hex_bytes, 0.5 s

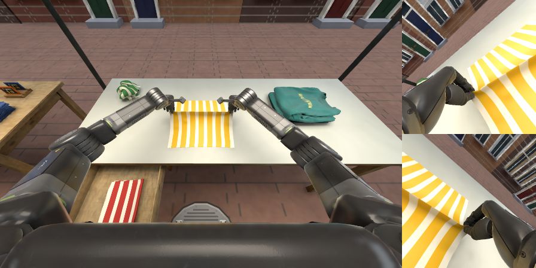R 171 554 564, 0 100 9, 0 -9 100, 0, tips 14 40 125, 20 52 126, 4 51 125, -13 47 122, -28 49 109. L -167 553 565, 1 100 9, 0 9 -100, 0, tips 14 -39 125, 20 -51 126, 4 -50 125, -12 -47 122, -28 -48 109. Base. Head 0 54. Camera 1445, 0 81 58, 100 0 0

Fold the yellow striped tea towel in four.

80794852667C804801FF08008008008008008008008008008008008008008008007FB6C052F9817F9801FFF800800800800800800800800800800800800800800800800800800800800
